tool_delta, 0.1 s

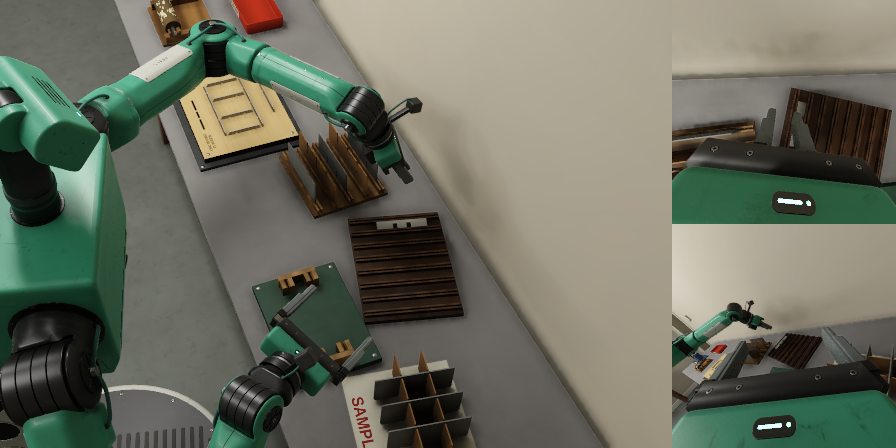R 12 1108 789, 59 10 80, 74 33 -58, 110. L 157 1271 1279, 47 88 8, 16 0 -99, 25. Base. Camera 1399, 1 75 67, 100 -1 0

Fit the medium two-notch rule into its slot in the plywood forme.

R500501500500500500500 L527544524498501502500
